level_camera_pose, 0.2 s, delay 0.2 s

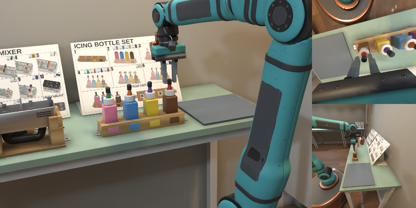R 34 345 1342, 1 100 0, -94 1 -35, 24. Camera 506, -1 31 95, 100 4 0
R508586586501600500406501465024

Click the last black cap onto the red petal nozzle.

R511571580501600500406501465064
